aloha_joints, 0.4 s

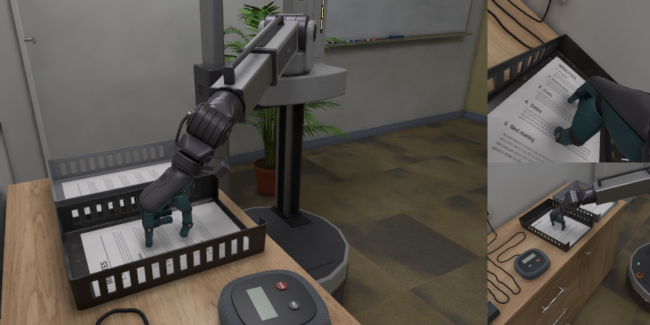R joints 45 81 226 -30 -58 56, 557 -599 778, 0 2 -100, 0 -100 -2, 32, tips 15 12 122, 15 82 123, 6 36 87, -9 32 78, -18 32 70. Torso joints 592. Camera 1230 -770 1216, -82 42 -39, 46 89 -1
[0.783, 1.411, 0.226, -0.516, -1.007, 0.982, 0.35, 0.015, 0.012, 0.122, 0.015, 0.082, 0.123, 0.006, 0.036, 0.087, -0.009, 0.032, 0.078, -0.018, 0.032, 0.070, 0.592]

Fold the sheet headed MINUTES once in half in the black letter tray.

[0.782, 1.404, 0.227, -0.522, -1.002, 0.988, 0.06, 0.015, 0.024, 0.121, 0.016, 0.073, 0.123, 0.006, 0.033, 0.080, -0.009, 0.030, 0.072, -0.016, 0.031, 0.064, 0.592]
